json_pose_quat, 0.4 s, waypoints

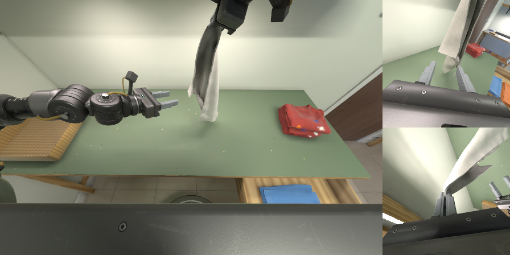R 541 -60 1272, 73 23 -64, -68 23 -69, 3. L 496 80 1052, 57 -76 -32, -80 -60 0, 51. Base. Head 0 54. Camera 123 0 1383, 58 0 -81, 0 -100 0
{"right": {"position": [0.541, -0.060, 1.272], "rotation": [0.389, -0.595, 0.683, -0.170], "gripper": 0.003}, "left": {"position": [0.496, 0.080, 1.052], "rotation": [0.262, 0.726, -0.362, 0.523], "gripper": 0.051}, "base": [0.000, 0.000, 0.000], "head": [0.001, 0.951]}

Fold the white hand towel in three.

{"right": {"position": [0.544, -0.060, 1.269], "rotation": [0.411, -0.529, 0.723, -0.170], "gripper": 0.000}, "left": {"position": [0.497, 0.075, 1.049], "rotation": [0.250, 0.725, -0.337, 0.546]}, "head": [0.003, 0.950]}
